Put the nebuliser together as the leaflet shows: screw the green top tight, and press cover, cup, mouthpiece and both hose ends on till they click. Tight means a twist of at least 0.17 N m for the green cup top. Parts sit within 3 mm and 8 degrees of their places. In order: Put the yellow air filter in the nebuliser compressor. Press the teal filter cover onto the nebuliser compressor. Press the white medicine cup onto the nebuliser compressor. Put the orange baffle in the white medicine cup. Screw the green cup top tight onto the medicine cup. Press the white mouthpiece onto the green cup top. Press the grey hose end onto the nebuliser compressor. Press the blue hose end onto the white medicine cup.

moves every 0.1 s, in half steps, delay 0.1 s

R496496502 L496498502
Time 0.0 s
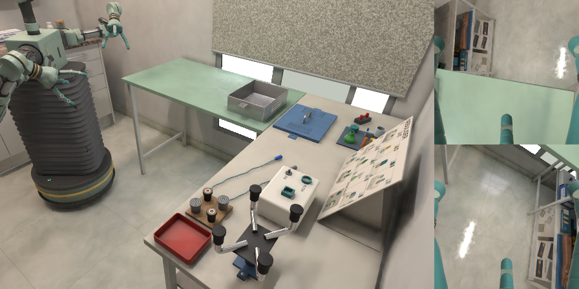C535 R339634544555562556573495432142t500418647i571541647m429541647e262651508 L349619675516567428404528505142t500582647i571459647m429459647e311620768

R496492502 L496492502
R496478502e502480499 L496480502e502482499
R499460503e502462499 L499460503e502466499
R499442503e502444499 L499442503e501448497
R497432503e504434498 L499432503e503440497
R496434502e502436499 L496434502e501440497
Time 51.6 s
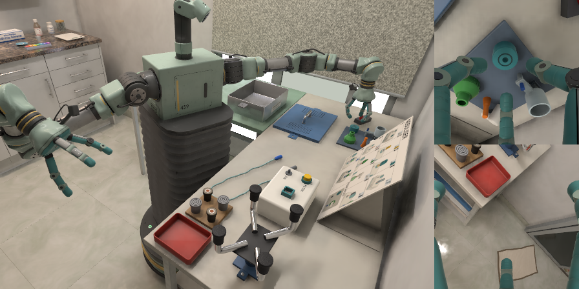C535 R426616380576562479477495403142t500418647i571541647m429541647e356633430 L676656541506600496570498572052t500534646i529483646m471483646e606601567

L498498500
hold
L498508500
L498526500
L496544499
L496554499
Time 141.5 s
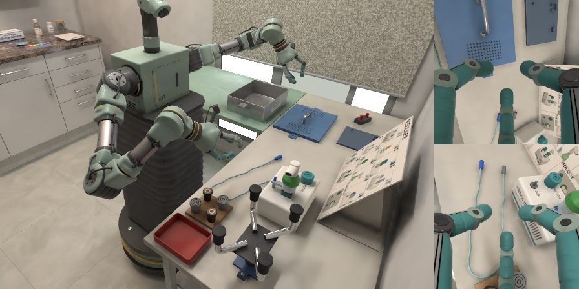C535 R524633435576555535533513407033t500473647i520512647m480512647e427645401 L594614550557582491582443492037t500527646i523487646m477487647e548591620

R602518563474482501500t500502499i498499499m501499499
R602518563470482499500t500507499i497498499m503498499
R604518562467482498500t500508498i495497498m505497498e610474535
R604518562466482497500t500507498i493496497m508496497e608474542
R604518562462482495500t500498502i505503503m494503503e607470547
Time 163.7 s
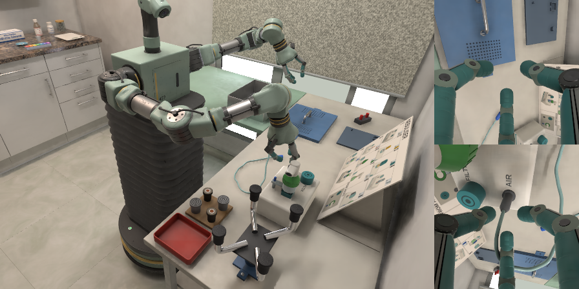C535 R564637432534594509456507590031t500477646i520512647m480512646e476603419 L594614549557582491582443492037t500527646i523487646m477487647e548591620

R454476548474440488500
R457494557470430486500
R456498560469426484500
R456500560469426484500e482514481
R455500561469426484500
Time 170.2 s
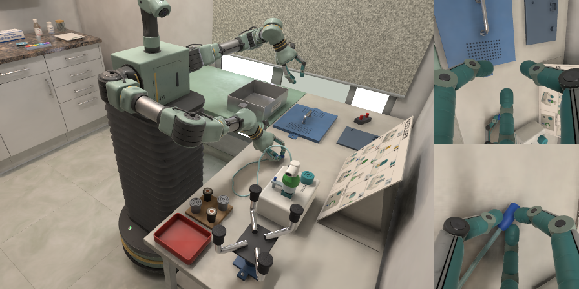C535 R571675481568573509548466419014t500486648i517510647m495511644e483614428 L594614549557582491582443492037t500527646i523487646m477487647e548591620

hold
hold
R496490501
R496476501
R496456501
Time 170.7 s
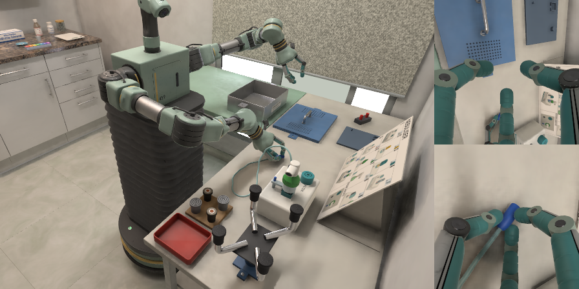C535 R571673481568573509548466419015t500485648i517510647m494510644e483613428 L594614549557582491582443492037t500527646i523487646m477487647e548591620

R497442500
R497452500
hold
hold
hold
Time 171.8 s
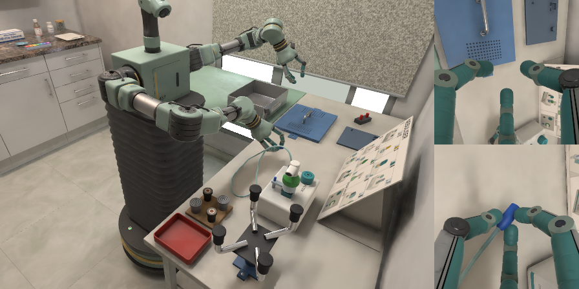C535 R566660480568573508531481407015t500485648i517510647m494510644e479606422 L594614549557582491582443492037t500527646i523487646m477487647e548591620

R451446476549558503500
R456456472549556503500
R459462469549556503500
R460466468549556503500
R461468465549556503500
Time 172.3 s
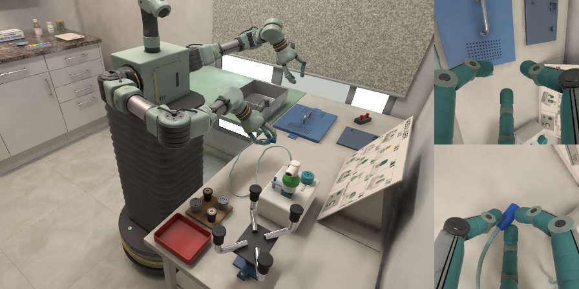C535 R556650474569572506491517402015t500485648i517510647m494510644e472608415 L594614549557582491582443492037t500527646i523487646m477487647e548591620

R461470465550556500500
R461470465550556500500
R461472465548556501500
R463470465548556501500
R463470465549556503500
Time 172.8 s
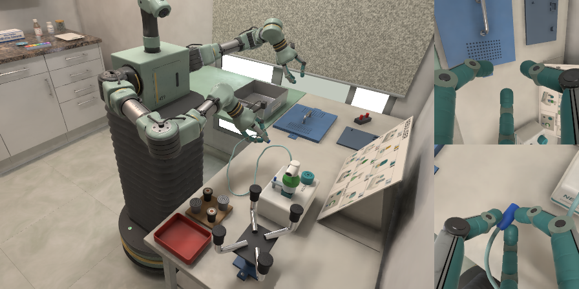C535 R549644467570571503454548425015t500485648i517510647m494510644e465613409 L594614549557582491582443492037t500527646i523487646m477487647e548591620

R463470465549556503500
R464470463550556500500
R467472460550556500500
R473474455550556500500e468516480
R479478450550556500500e469506482
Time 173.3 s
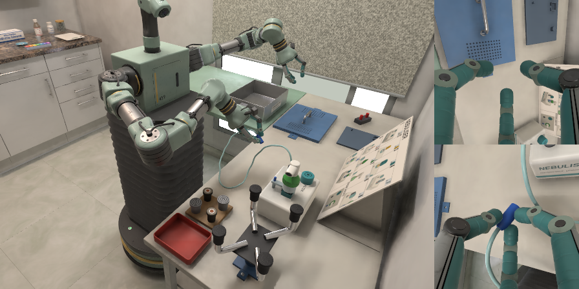C535 R541638458570571500431568476015t500485648i517510647m494510644e459617405 L594614549557582491582443492037t500527646i523487646m477487647e548591620

R487482443548556499500e470512483
R491484440550556497500e470520486
R496486436550556497500e473532489
R499486433550554497500e467524486
R498486432549554496500e467516486
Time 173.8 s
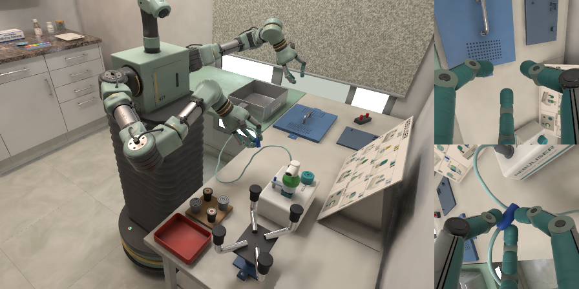C535 R540635447571571498432569525015t500485648i517510647m494510644e452620402 L594614549557582491582443492037t500527646i523487646m477487647e548591620

R498486432549556496500e473514489
R500486432549556496500e478516492
R500488432550556495500e478514492
R505488428550554495500e477508491
R512490424549552496500
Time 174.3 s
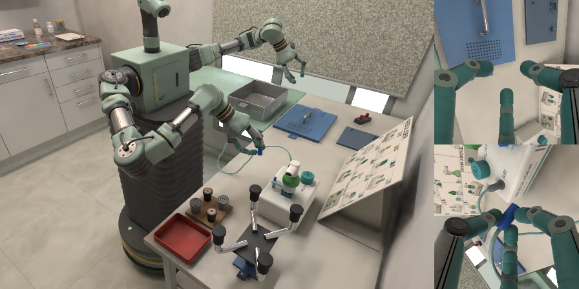C535 R541633433571570495453553571015t500485648i517510647m494510644e446622400 L594614549557582491582443492037t500527646i523487646m477487647e548591620

R527496426539542496500
R539502434529532497500
R547508440519522497500
R547510450512514498500
R535516463507508499500
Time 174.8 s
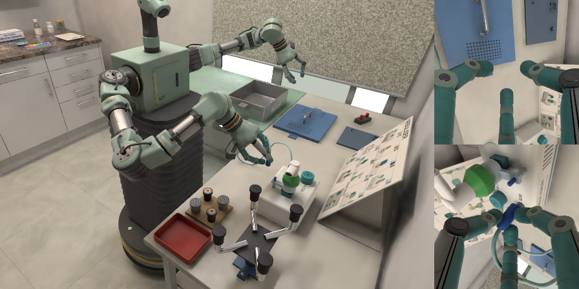C535 R548633418571570493475534591015t500485648i517510647m494510644e448625401 L594614549557582491582443492037t500527646i523487646m477487647e548591620

R520520478e507506505
R507522489e497504500
R499520496e496502498
R496514498499502498500e497504500
R497506500
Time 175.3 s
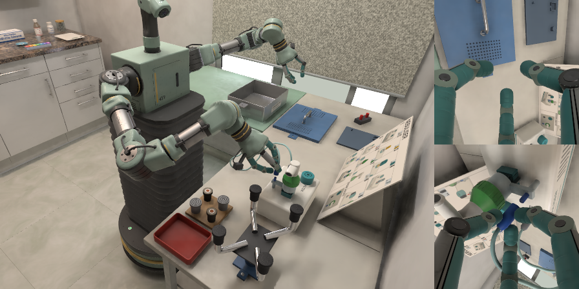C535 R552638415571570493478532592015t500485648i517510647m494510644e448626401 L594614549557582491582443492037t500527646i523487646m477487647e548591620

hold
hold
hold
R496500501503500500500
R493502501506500501500
R494504499
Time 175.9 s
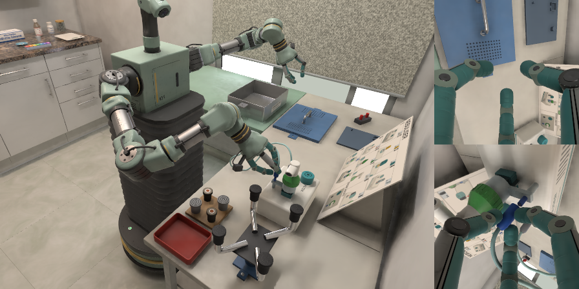C535 R552639415571570493478531592015t500485648i517510647m494510644e448626401 L594614549557582491582443492037t500527646i523487646m477487647e548591620

R494506499
R496508498
R497510500
R497512500
R497514500
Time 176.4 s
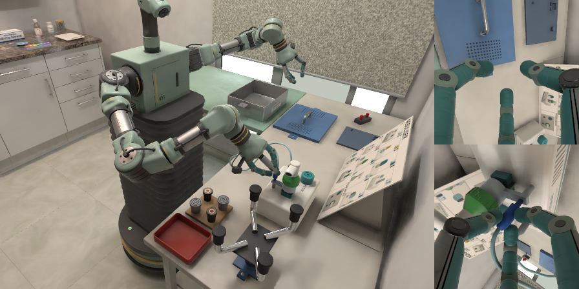C535 R551641415571570494478530593015t500485648i517510647m494510644e447628402 L594614549557582491582443492037t500527646i523487646m477487647e548591620

hold
R496508498
hold
R497504500
hold
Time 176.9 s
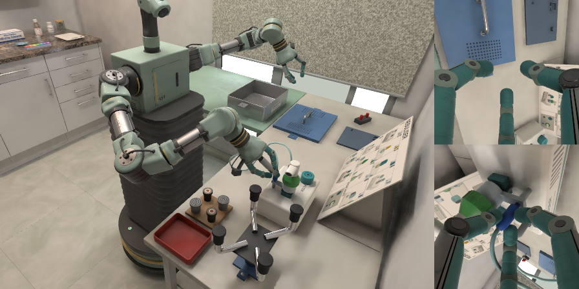C535 R551642415571570494478530593015t500485648i517510647m493510644e447629402 L594614549557582491582443492037t500527646i523487646m477487647e548591620

hold
R496504501
R494510499
R494514499
R494518499
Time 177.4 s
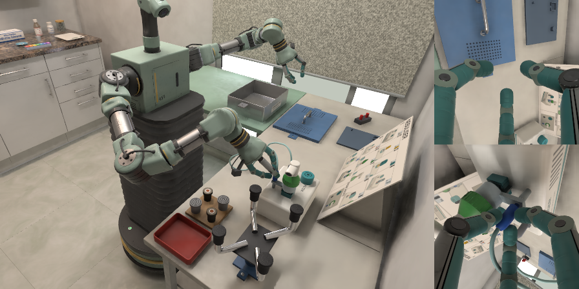C535 R551643415571570494478530593015t500485648i517510647m493509644e446629402 L594614550557582491582443492037t500527646i523487646m477487647e548591620

R494520499
R494522499
R494522499
R497516500
R497508500
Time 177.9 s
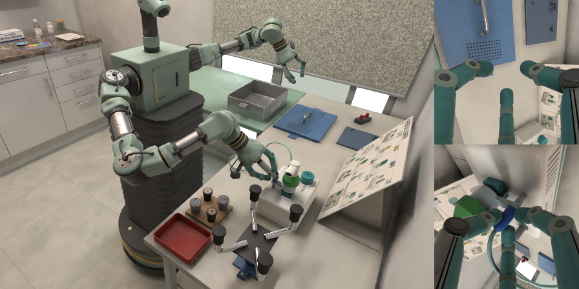C535 R551645415572570494479530593016t500485648i517510647m490508645e446631402 L594614550557582491582443492037t500527646i523487646m477487647e548591620

R499504498
R499502498
hold
R497504500501500502500
hold
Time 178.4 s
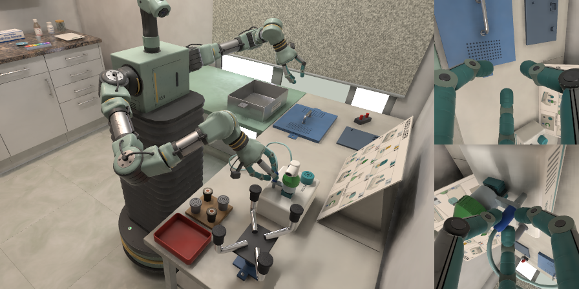C535 R551645415571570494478530593016t500485648i517510647m490508645e446631402 L594614549557582491582443492037t500527646i523487646m477487647e548591620

hold
R497502500t500492498i503502500m489504502
R499500498t500488497i505503500m485505502
R499492498t500488497m484506502
R500484500t500495500m492504501
R498480501t500500501m500501500
R496484501t500502501m503499500
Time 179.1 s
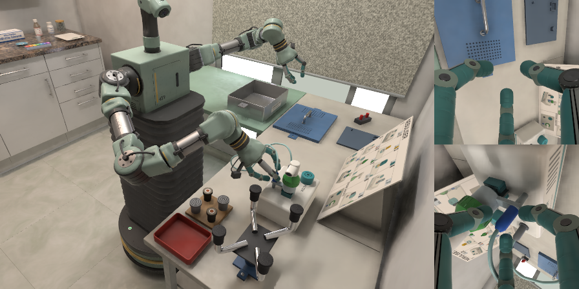C535 R551644415571570494478529593037t500473646i521513647m476513647e446630402 L594614549557582491582443492037t500527646i523487646m477487647e548591620

R496488501m503499500
Rt500501500
hold
hold
R482488500t500496500i504502500m496502500
R466478503t500487500i511506500m489506500
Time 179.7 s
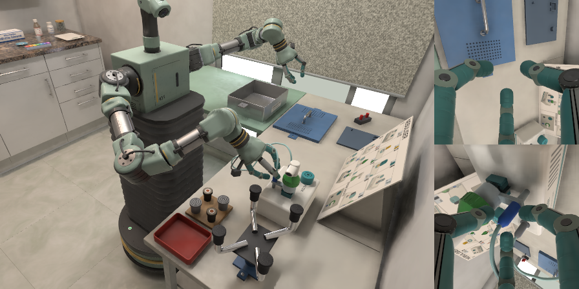C535 R551643415571570494478529593034t500475646i522513647m479512647e446629401 L594614549557582491582443492037t500527646i523487646m477487647e548591620

R449452504m489506500
R437432509
R419420515
R403422524
R391428529
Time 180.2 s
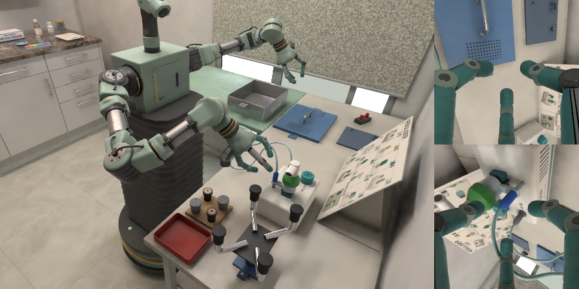C535 R537630417571570494479530593059t500462646i532519647m467519647e438622396 L594614549557582491582443492037t500527646i523487646m477487647e548591620

R391434529
R421454521
R456474510
hold
R496496501
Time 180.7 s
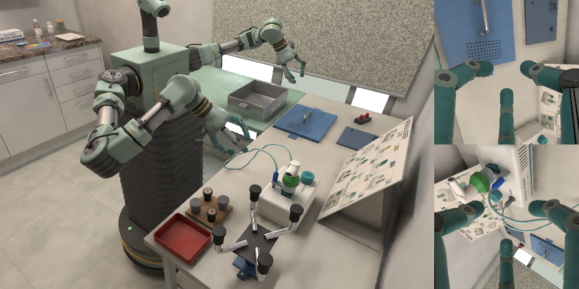C535 R523622421571570494479530593059t500462646i532519647m467519647e430616393 L594614549557582491582443492037t500527646i523487646m477487647e548591620

hold
hold
hold
hold
hold
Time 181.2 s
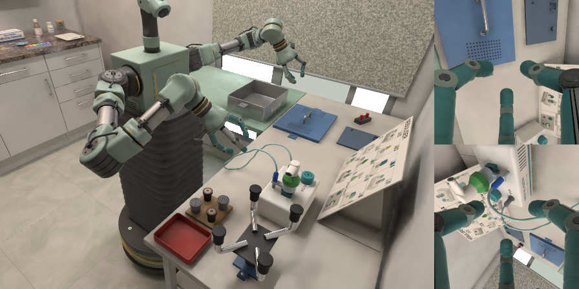C535 R523621421571570494478530593059t500462646i532519647m467519647e430616393 L594614549557582491582443492037t500527646i523487646m477487647e548591620

hold
hold
hold
hold
hold
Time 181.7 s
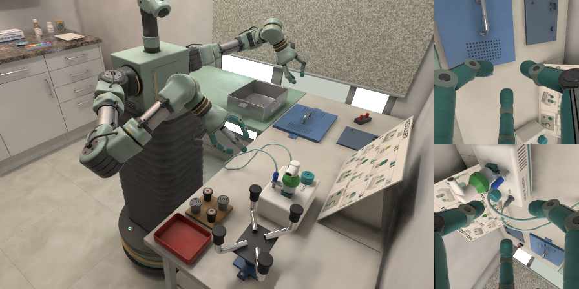C535 R523621421571570494478530593059t500462646i532519647m467519647e430616393 L594614549557582491582443492037t500527646i523487646m477487647e548591620

hold
hold
hold
hold
hold
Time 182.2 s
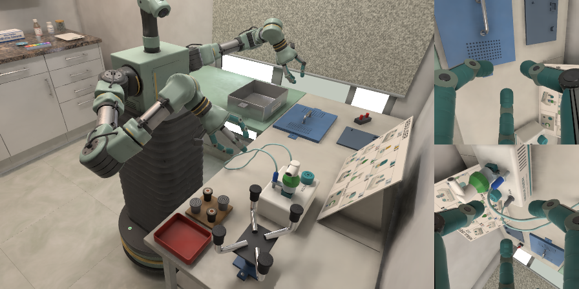C535 R523621421571570494478530593059t500462646i532519647m467519647e430616393 L594614549557582491582443492037t500527646i523487646m477487647e548591620

done
